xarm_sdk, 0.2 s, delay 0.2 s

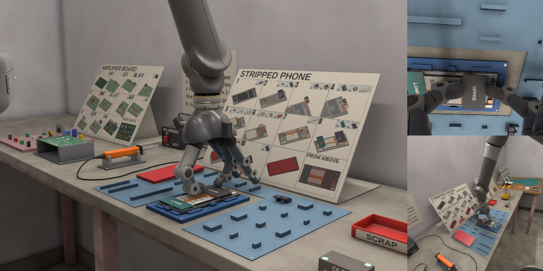R 530 159 20, 2 -2 -100, 93 37 1, 32, tips 0 -29 158, 30 118 163, 0 26 160, -30 115 165. Base. Camera 204 -671 308, 35 92 -19, 94 -35 0
arm.set_servo_cartesian([530.2, 159.1, 19.5, 179.2, 1.2, 112.0])
arm.set_gripper_position(177)
arm.move_thumb(0.0, -28.8, 157.6)
arm.move_index(30.3, 117.7, 162.9)
arm.move_middle(0.0, 26.2, 159.8)
arm.move_ring(-30.3, 115.2, 165.1)
base.move(0.0, 0.0, 0.0)

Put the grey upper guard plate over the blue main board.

arm.set_servo_cartesian([530.3, 159.2, 18.7, 179.2, 1.3, 112.0])
arm.set_gripper_position(237)
arm.move_thumb(0.0, -33.5, 157.5)
arm.move_index(30.3, 117.4, 162.8)
arm.move_middle(0.0, 31.0, 159.7)
arm.move_ring(-30.3, 116.6, 164.6)
